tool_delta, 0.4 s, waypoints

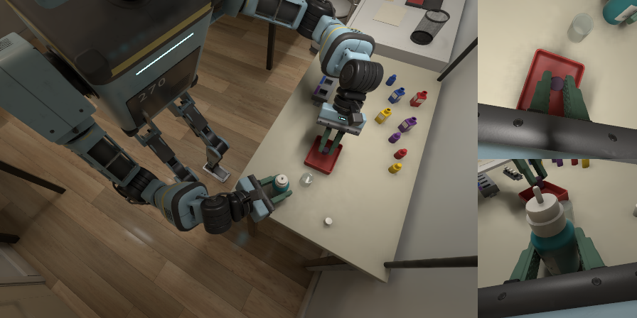R 88 602 216, 83 34 45, 48 0 -88, 45. L 223 577 319, -21 87 -45, -92 -1 39, 17. Base. Camera 1442, -5 89 45, 100 6 0

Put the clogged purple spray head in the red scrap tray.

R491499503500498500489 L497499505500500500492 B500500500
